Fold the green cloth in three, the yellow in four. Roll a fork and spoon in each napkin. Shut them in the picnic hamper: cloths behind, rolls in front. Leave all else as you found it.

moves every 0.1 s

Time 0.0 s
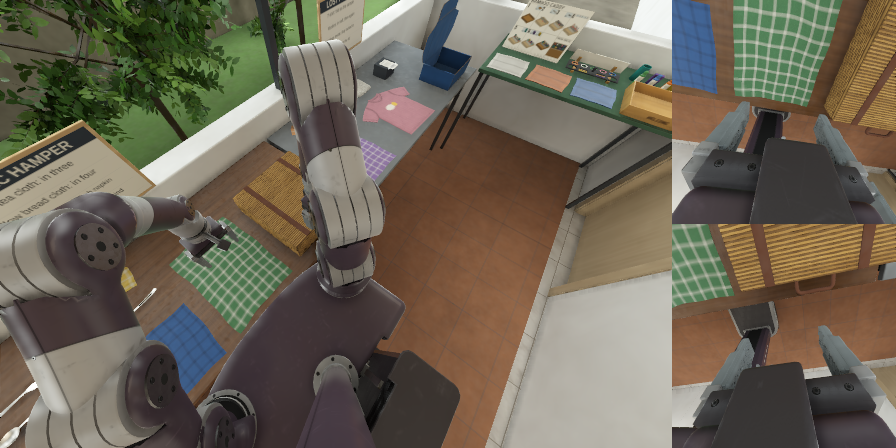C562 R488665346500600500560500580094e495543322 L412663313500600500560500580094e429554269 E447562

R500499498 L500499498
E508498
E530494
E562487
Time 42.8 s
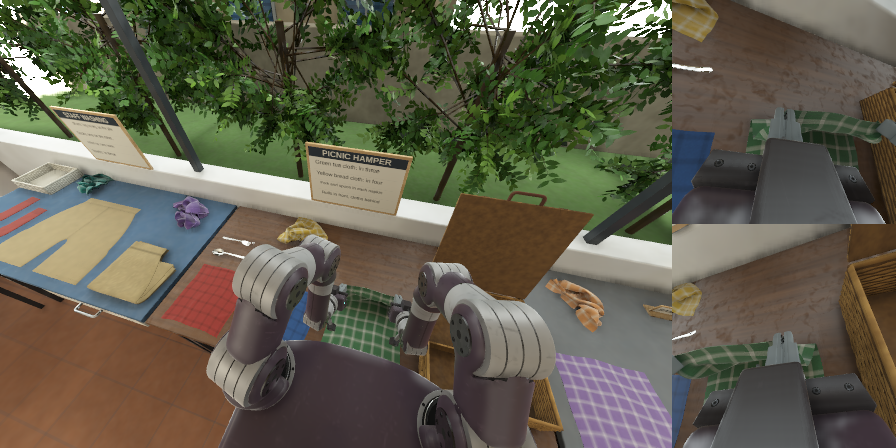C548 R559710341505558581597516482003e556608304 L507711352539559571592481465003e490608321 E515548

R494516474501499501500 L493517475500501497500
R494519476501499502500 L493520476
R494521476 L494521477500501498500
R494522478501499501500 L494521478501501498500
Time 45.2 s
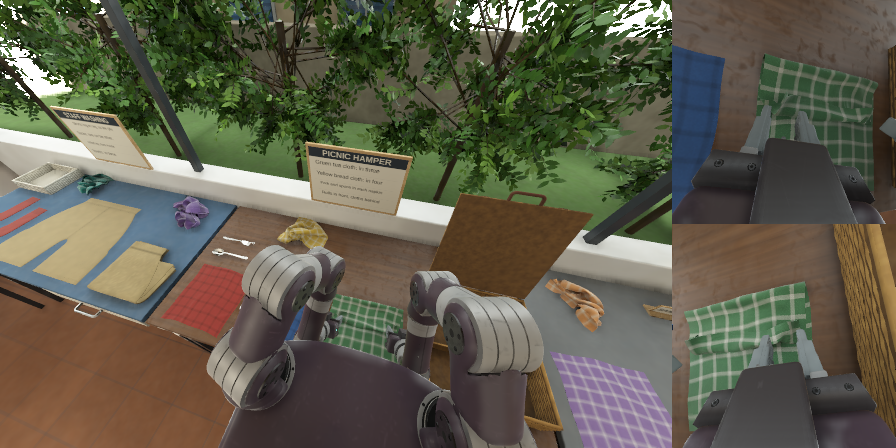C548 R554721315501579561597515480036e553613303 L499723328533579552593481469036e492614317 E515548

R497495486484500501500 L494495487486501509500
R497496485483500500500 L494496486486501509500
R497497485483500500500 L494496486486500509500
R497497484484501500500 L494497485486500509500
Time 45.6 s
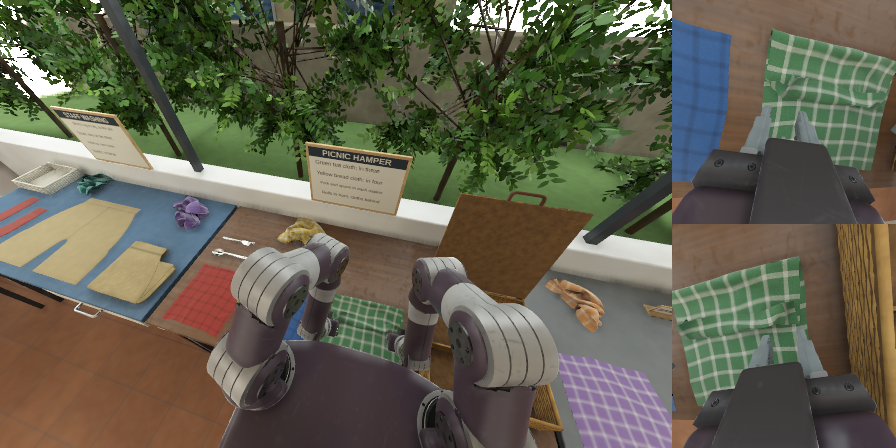C548 R553720309501591541597510477036e552603305 L496721322523591534595487472036e494603319 E515548

R498498484484501501500 L494498485486500510500
R498499483483500501500 L494499485486500510500
R498500483483500500500 L494499484486500509500
R498500482483500500500 L494500484486500509500
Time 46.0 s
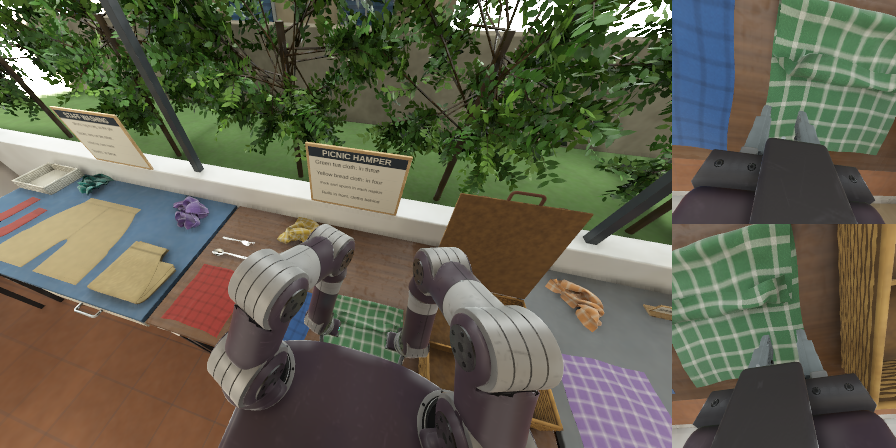C548 R552720302501598518597504474036e551596306 L494721316510598515596494473036e497597319 E515548

R497501481484500500500 L493501483486500510500
R498502482485500500500 L493501484488500510500
R499501488490500500500 L496501490492500506500
L499500495
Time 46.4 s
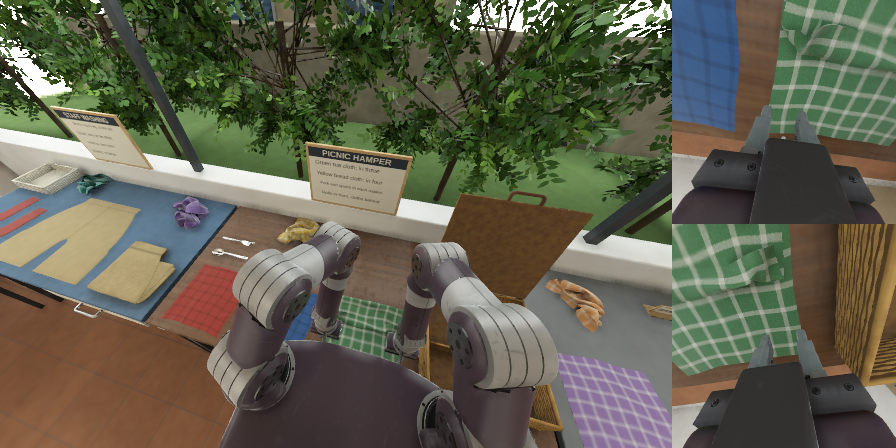C548 R552720296501600500597499474036e550595308 L492722311499600500597501474036e500595320 E515548

hold
hold
hold
hold
R500500500 L500500500
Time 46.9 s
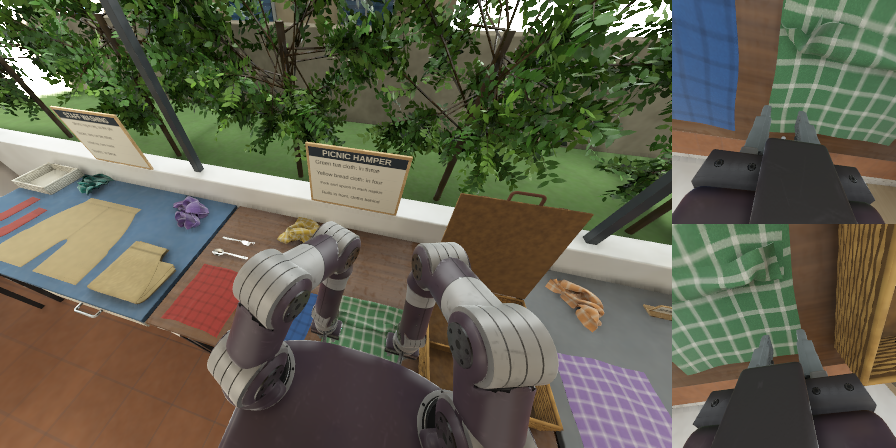C548 R552721296501600500597499474036e551595308 L492722311499600500597501474036e500595320 E515548

R499501500 L500501500
hold
hold
R500499499
hold
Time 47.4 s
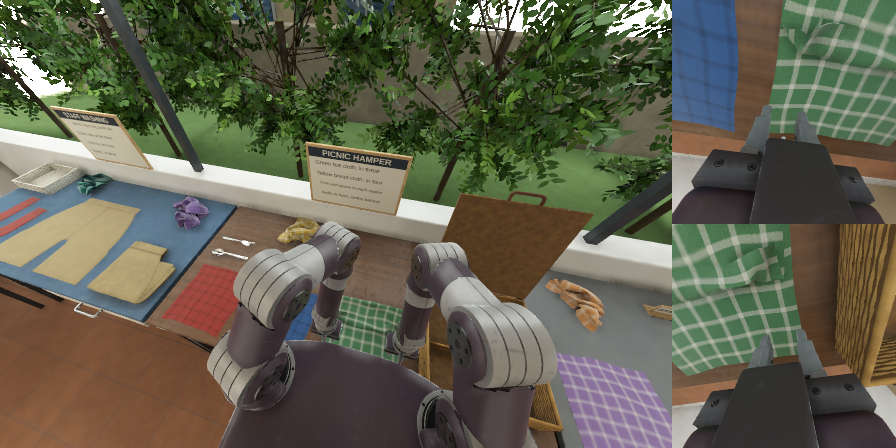C548 R552721296501600500597499474036e550595308 L492722311499600500597501474036e500596320 E515548

R500499501 L500499501
R500499506 L502499505
R501500513500500500506 L505500511500500500506
R501501519 L508501517
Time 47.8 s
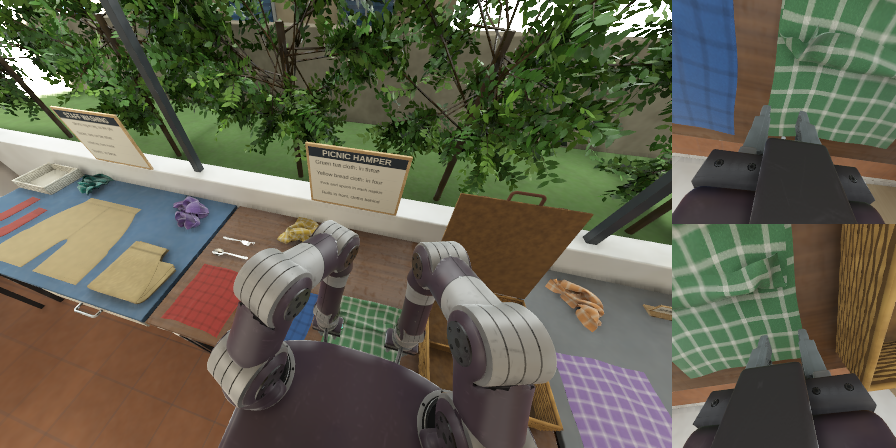C548 R552721300501600500597499474042e551595309 L493722314499600500596501474042e499595321 E515548

R502503527500500500507 L512503524501500500510
R502505534 L515505530
R503507540500500500507 L517506536500500500506
R503508543 L518508540
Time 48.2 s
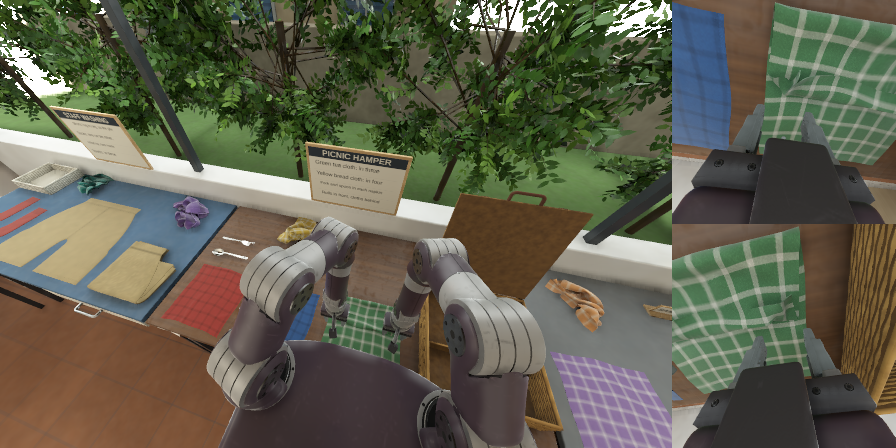C548 R553724316501600500597499474055e552597312 L500725328499600500597501474054e499597325 E515548

R503510543e502506511 L518510540e506512521
R503512538e503509507 L517512536e511513526
R504514533500500499506e504510503 L514513531501500500506e513514527
R503516520e501512502 L509515519e509516518
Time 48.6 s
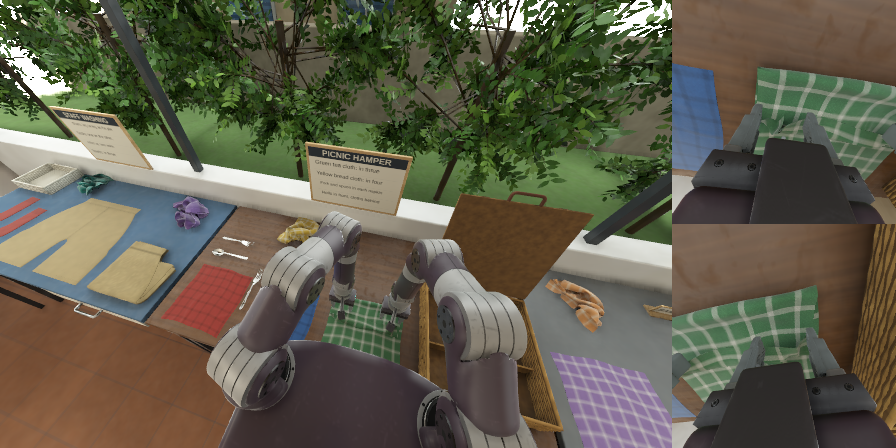C548 R555729331501600499597499474061e554603316 L506731342500600500597500474060e502602334 E515548

R501516508 L503516507
R499515501 L500514501
R500512499 L500511500
R500509498 L500509499
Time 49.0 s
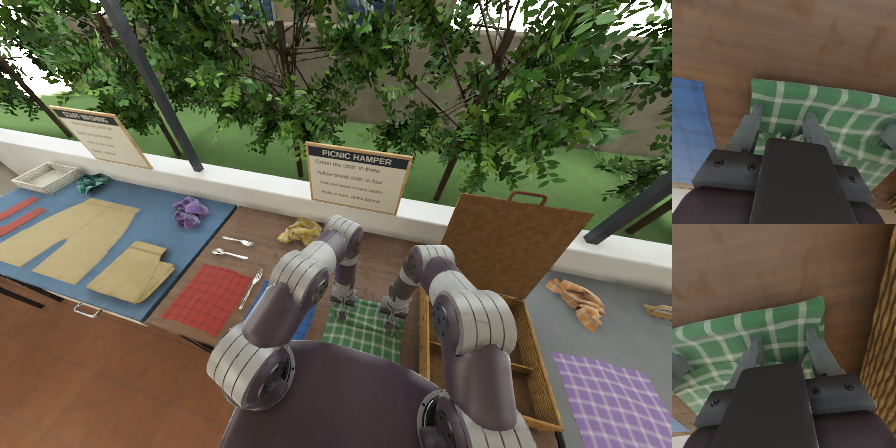C548 R555735332502600499597498474061e554610317 L507736343500600500597501474060e504608337 E515548

R500506499e501502529 L500506499
Re501499529
Re501498529
Re501498529
Re501498529
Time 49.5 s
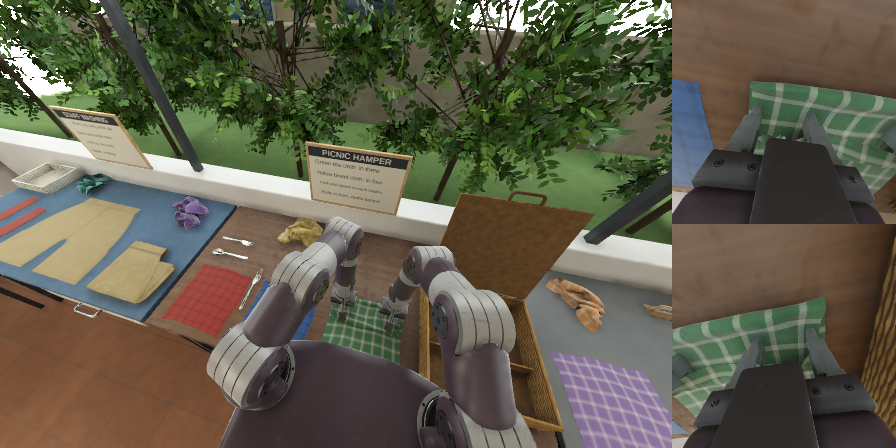C548 R555736332501600500597498474061e554611317 L507737343499600501597501474060e504610337 E515548

hold
hold
R500502499 L500501500
R500502499 L500502500
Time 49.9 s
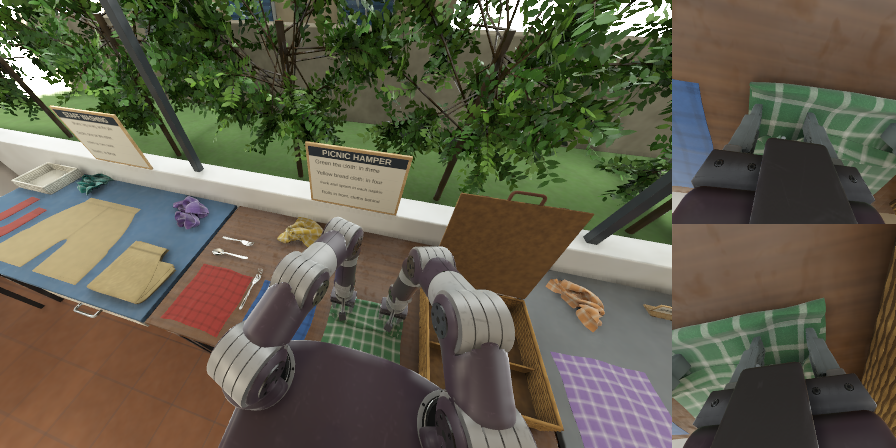C548 R555736332501600500597499474061e554611317 L507738344499600501597501474060e504610337 E515548

R500503499 L500503499
R500504499 L500504499
hold
hold
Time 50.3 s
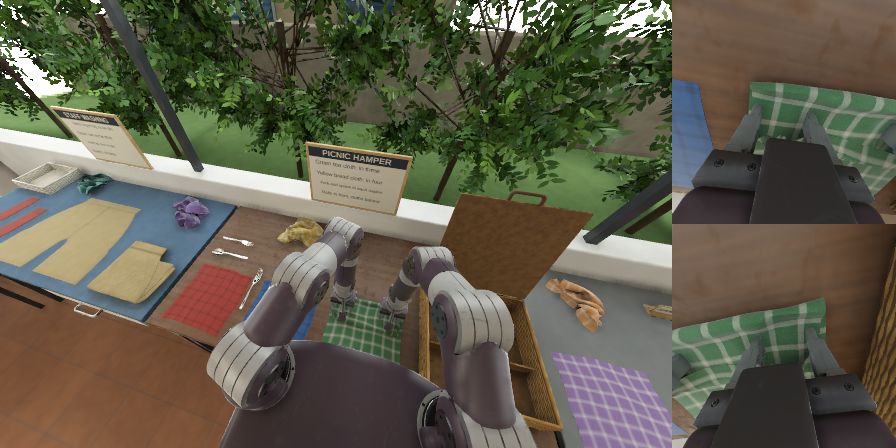C548 R555736333501600500597499474061e554612318 L507738344499600501597501474060e504610338 E515548

hold
hold
Le501504504
L500504500e501504505
Le502504505
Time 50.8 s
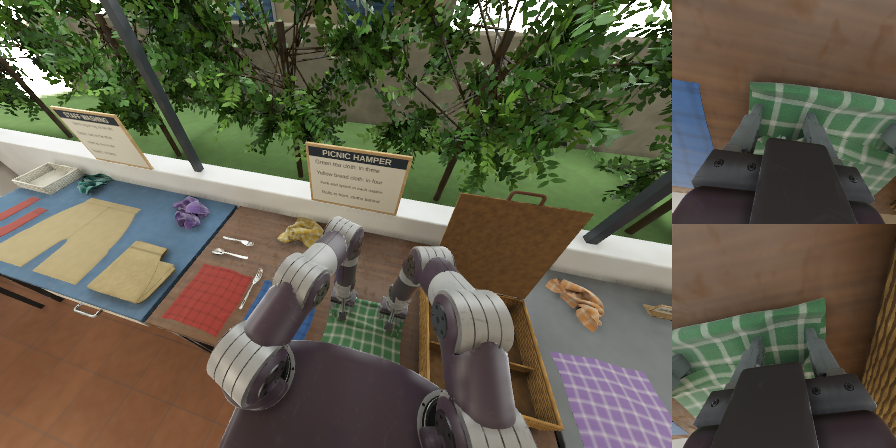C548 R555736333501600500597499474061e554612318 L507738344499600501596501474060e505610339 E515548

hold
hold
L500503500
R500503500 L500502500
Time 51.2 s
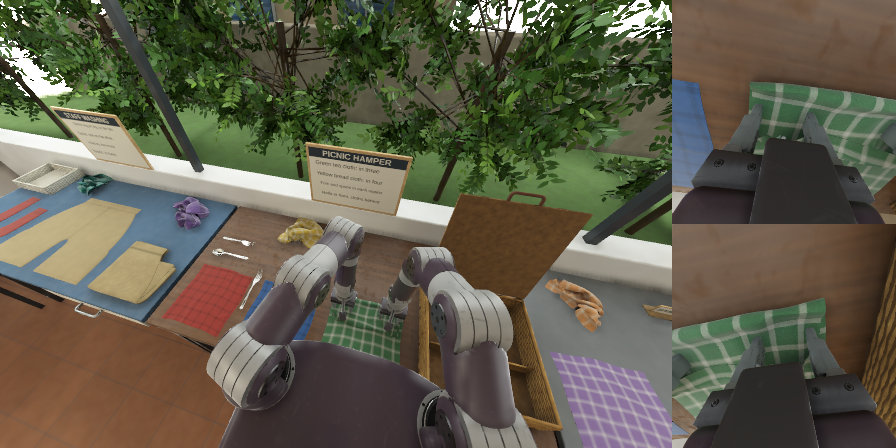C548 R555737333501600500597499474061e554612318 L507738344499600501597501474060e505611339 E515548

R500502501 L500501501
R500502502 L500501502
R501502504 L501501504
R502502506 L502501507
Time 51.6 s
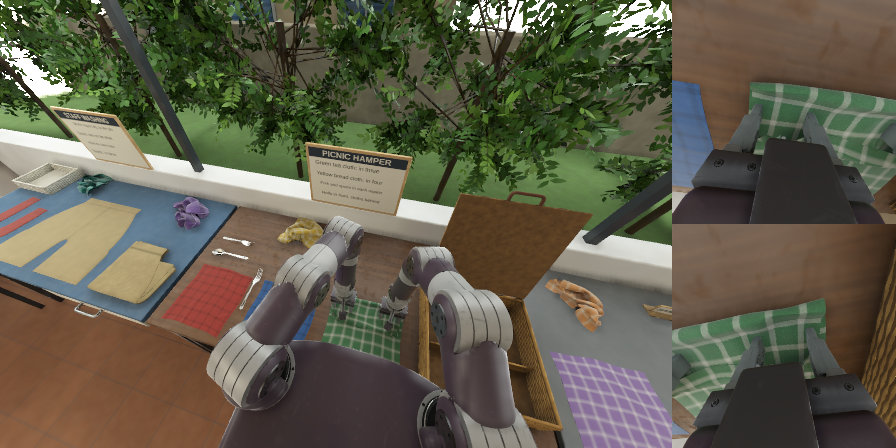C548 R555737333501600499597499474061e554612318 L507738345499600500597501474060e505611339 E515548

R502502509 L504501509500500499500
R503502511 L504501511
R502502509 L502501511500500500500
R501502505
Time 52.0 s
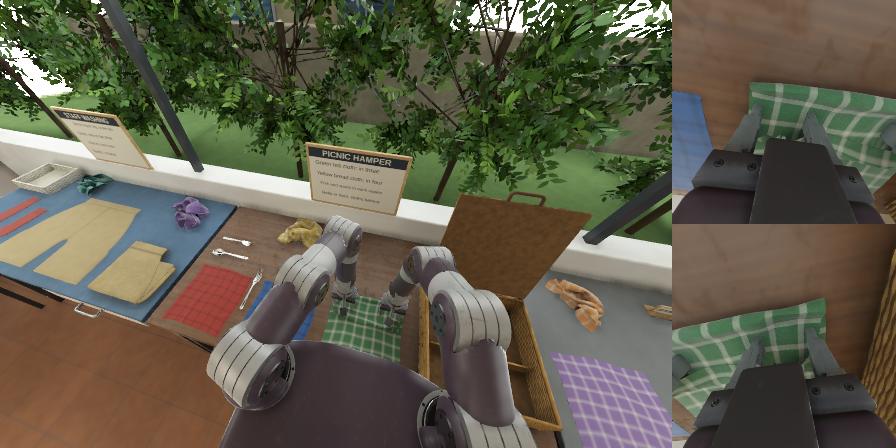C548 R556737337501600499597499474061e555613319 L508738348500600500597500474060e504611340 E515548

hold
hold
R500501500501501500500 L501500501
R500498500501502500500 L500497500501502500500
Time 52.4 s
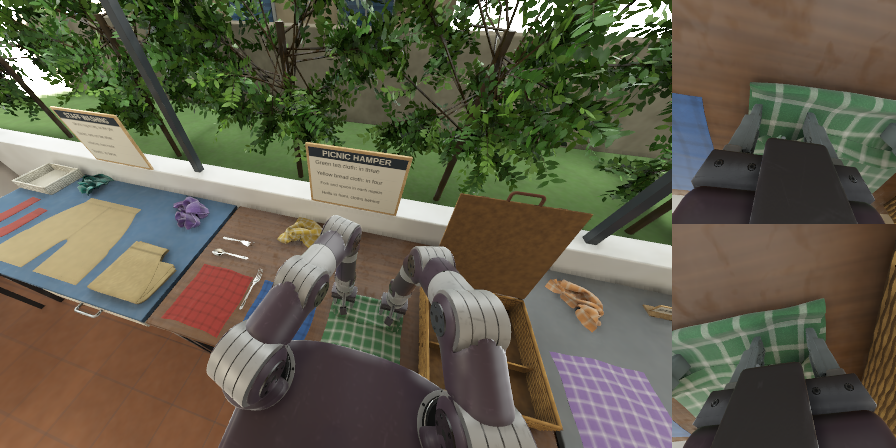C548 R556737337501600500597499474061e555613319 L508738349500600500597500474060e504611340 E515548

R501494499500504500500 L499493499501505501500
R501487497500507500500 L498487497501507501500
R500482494500510500493 L497483496500510501495
R500484492501514500494 L496484494500513501500
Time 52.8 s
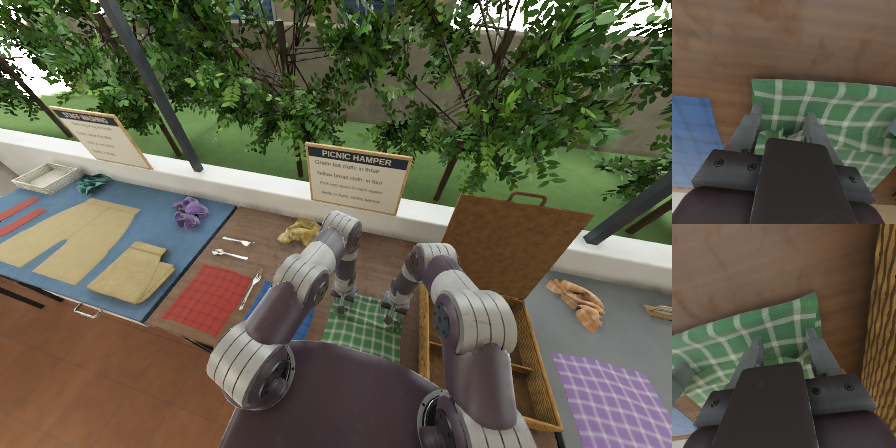C548 R556732335501600500594499465053e555608317 L507734347500600500594500465058e503606339 E515548

R501488491500516500500 L495489493501516501500
R502493490500517500500 L494493492501518501500
R502495491500518500496 L494496492500518501495
R502497489500519500500 L494497491500518501500
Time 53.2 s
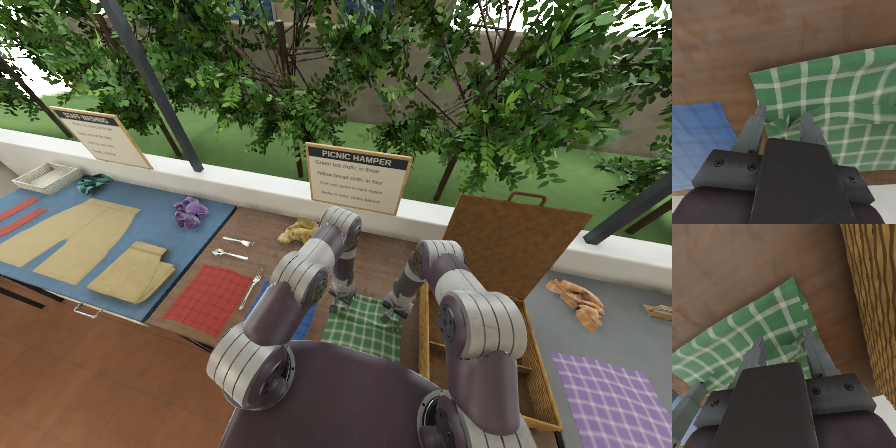C548 R557729332501600500582499443053e556604316 L505730345500600500582500443050e503603339 E515548

R502497489500519500500 L494498490500518501500
R502498488500518500500 L494498489500519500500
R502498488500518500495 L494498490500519500495
R502498487500518499500 L494498490500518500500
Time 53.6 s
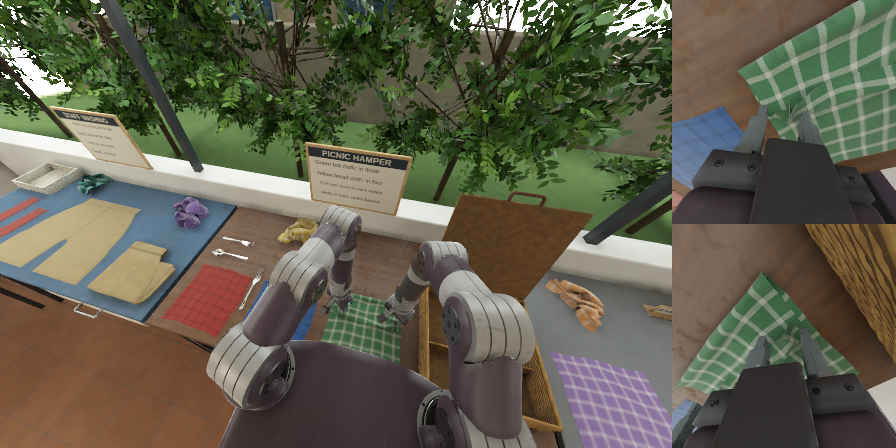C548 R558728327501600500564499423046e557603314 L503729341499600500563501422045e503602339 E515548

R502498487500519499500 L494499490500518500500
R501499488501519500500 L494499489500518500500
R501499488500518500495 L494499489500518500495
R501499488500518500500 L494499489500519501500
